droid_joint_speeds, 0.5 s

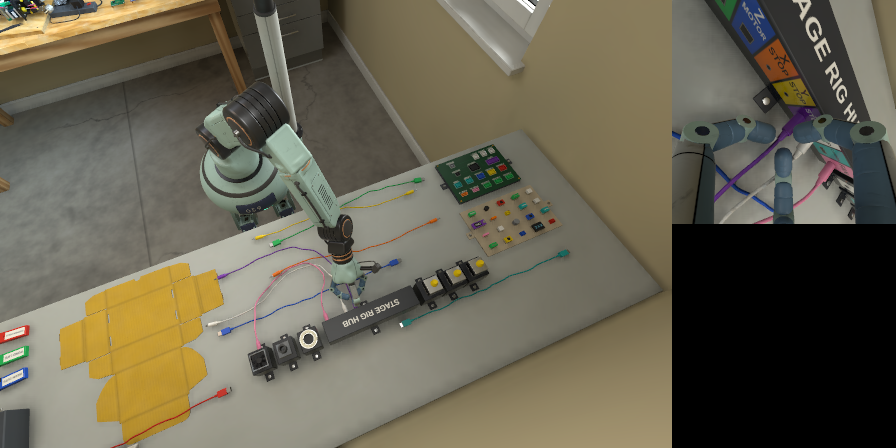R joints -26 34 114 66 -22 17, 537 185 41, 61 -5 -79, 34 -88 32, 21, tips 0 -18 132, 16 9 133, -17 9 133. Torso joints 282. Base. Camera 742 89 1019, -42 13 -90, 38 92 -4

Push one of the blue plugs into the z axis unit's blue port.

[0.08, -0.18, 0.17, -1.08, 0.27, 0.51, 0.82, 0.000, 0.000, 0.000, -0.004, -0.004, 0.000, 0.006, -0.002, -0.002, 0.000, 0.000, 0.000, 0.000]
